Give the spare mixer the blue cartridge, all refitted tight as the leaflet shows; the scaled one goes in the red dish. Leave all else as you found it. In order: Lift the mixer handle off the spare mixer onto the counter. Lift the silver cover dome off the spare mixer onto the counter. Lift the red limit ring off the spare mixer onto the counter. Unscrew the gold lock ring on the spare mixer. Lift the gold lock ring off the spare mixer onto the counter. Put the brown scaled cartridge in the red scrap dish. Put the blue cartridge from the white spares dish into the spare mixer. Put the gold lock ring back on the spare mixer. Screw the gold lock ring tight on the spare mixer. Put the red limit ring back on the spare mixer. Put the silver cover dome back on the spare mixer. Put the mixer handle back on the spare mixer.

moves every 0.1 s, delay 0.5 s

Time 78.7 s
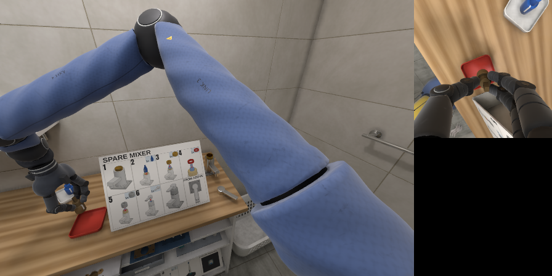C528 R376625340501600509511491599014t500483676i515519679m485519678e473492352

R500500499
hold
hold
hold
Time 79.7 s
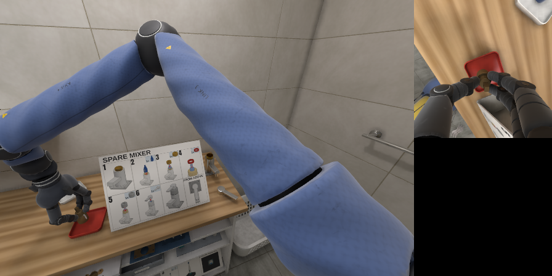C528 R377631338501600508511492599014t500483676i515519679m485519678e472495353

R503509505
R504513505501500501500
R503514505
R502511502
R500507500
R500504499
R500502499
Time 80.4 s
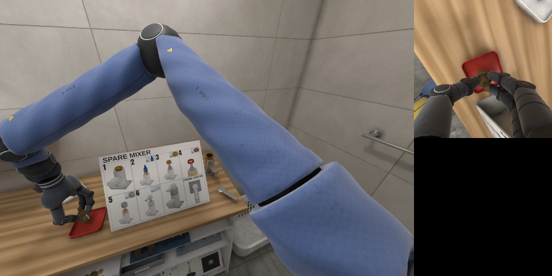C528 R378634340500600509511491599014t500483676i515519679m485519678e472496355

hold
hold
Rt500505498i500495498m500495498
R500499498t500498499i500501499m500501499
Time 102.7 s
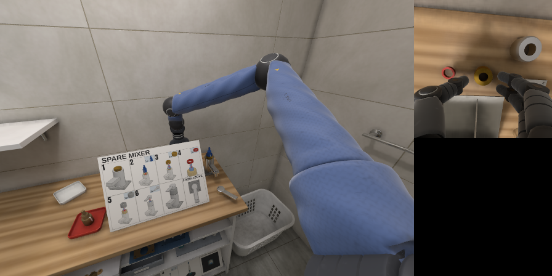C528 R464640423503600501594496534060t500458677i515540678m485540678e556511386

R500514499
R500516499t500501500m500499500
R500513499t500505499i500497499m500496499
R500508499t500503500i500497500m500497500
R500503498t500506499i500495499m500495499
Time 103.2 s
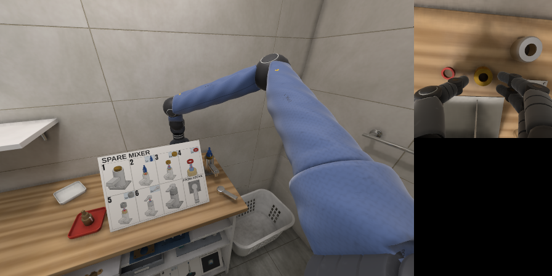C528 R464641423503600501594497534060t500458677i515540678m485540678e556512387

R500501498t500499500i500499500m500499500
Rt500499500m500501500
Rt500503501i500497501m500497501
Rt500511500i500489500m500489500
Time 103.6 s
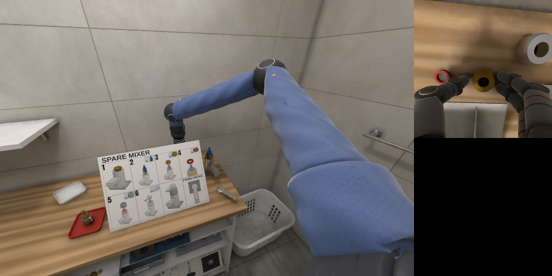C528 R464647423503600501594496534058t500459677i515540678m485539678e555515388

Rt500512500i500489500m500488500
Rt500501500i500499500m500499500
Rt500503498i500499499m500498498
Rt500509496i500495498m500494497
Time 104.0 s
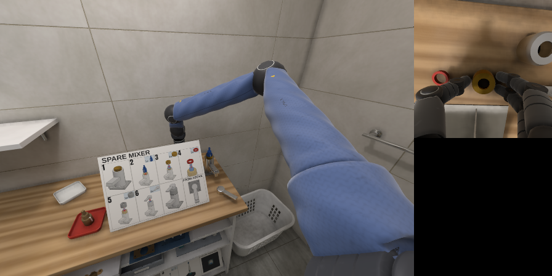C528 R464649423503600501594497534053t500462676i515537678m485537678e555516388

Rt500515495i500490497m500490497
R499496499
R499493499i500490498m500489498
R500488499
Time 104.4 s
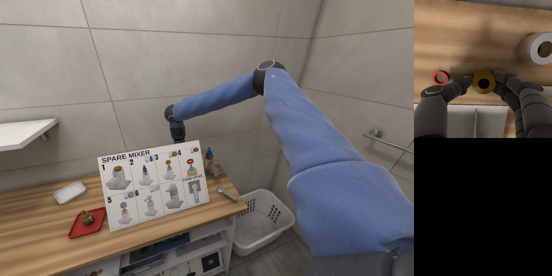C528 R464648423503600501594497534042t500467677i515531678m485531679e555516388

R501482498
R504469498m500489497
R509456499501499500500e512477491
R517450499500498500500e519473488
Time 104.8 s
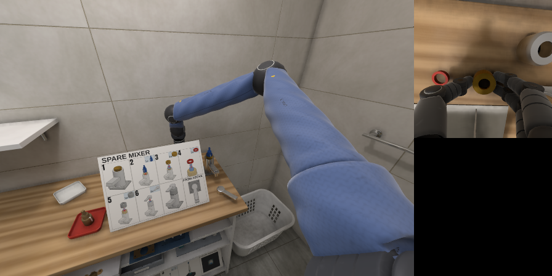C528 R464648423503600501594497534039t500469676i515531677m485531677e555515388

R524450499500498500500
R529452499500497499500
R532454499500497499500
R535457499499497499500
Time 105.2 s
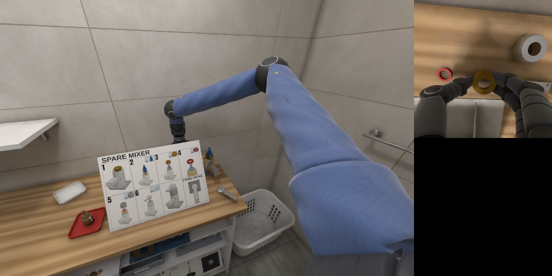C528 R466638422503600501594497534039t500469676i515530678m485531678e560509385

R538460499499497499500
R542464500500497499500e533487484
R544472500500497499500e534491485
R536492499e527502492
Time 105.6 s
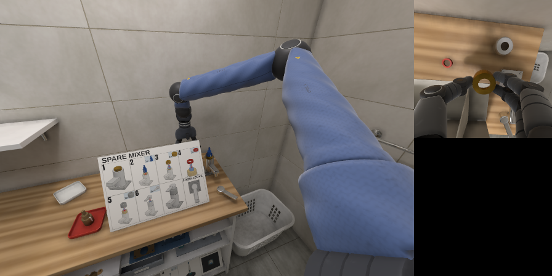C528 R477618423503600502593497537039t500469676i515530678m485531678e573498379

R525513500499499499500e517511500
R512521500
R503518500
R499517498
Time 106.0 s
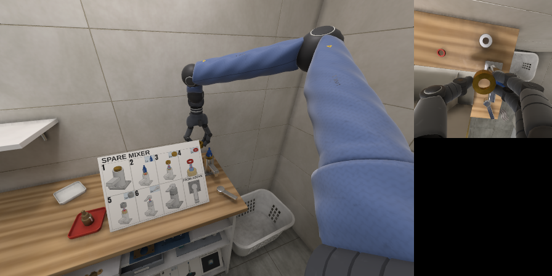C528 R494602423502600502591497542039t500469676i515530678m485531678e589493372

R500518498
R500515498
R500510499
R499505499
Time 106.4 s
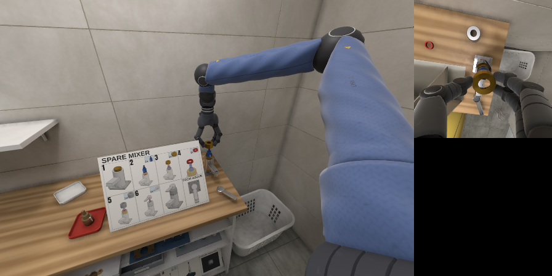C528 R503607423503600501590497543039t500469676i515530678m485531678e594497372

R499502499
hold
hold
hold
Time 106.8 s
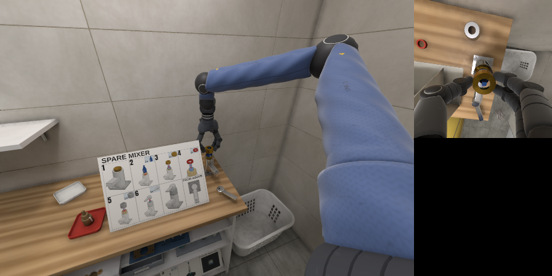C528 R503615423503600501590497543039t500469676i515530678m485531678e594500374

R500501499
R500503499
R500503499
R499503499
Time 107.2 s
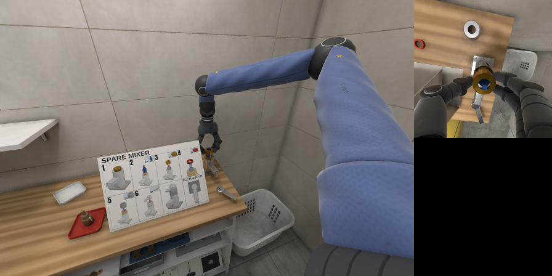C528 R503616423503600501590497543039t500469676i515530678m485531678e594501374

R499503499
R500503499
R500504498
R499504498e499502501
R499503499
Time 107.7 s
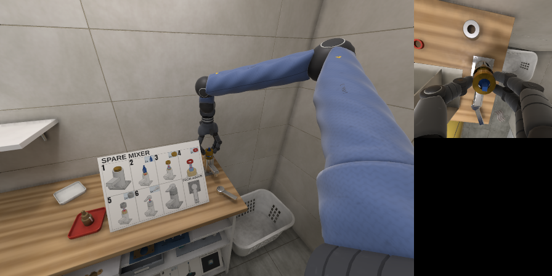C528 R503618424503600501590497543039t500469676i515530678m485531678e593502375

Rt500513497i500489497
R499499499
hold
hold
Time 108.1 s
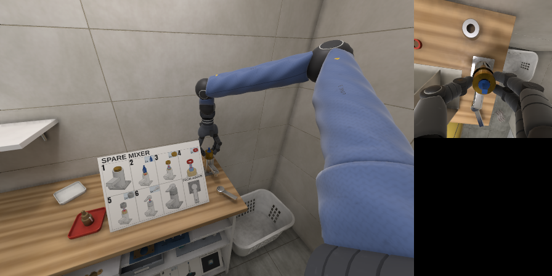C528 R503620423503600501590497543039t500469676i515530678m485530678e593503375

R501498500500500502500t500520493i500484495m500483495
R503498500499503503500t500525491i500480494m500479494
R503498500499520503500t500526491i500480494m500479494
R501498500500538502500t500527490
R501498500500547501500e503509503
